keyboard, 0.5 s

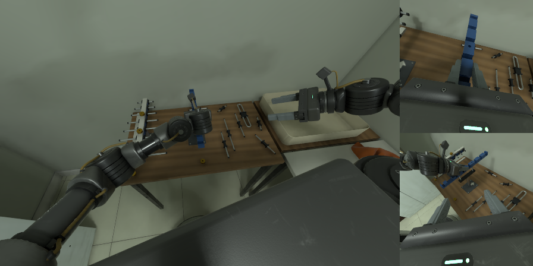R 257 343 366, -77 53 36, 42 0 91, 80. L -21 491 494, -12 59 80, 99 0 15, 26. Base. Head -21 53. Camera 684, 0 80 60, 100 0 0

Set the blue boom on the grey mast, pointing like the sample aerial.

L> f10 x26
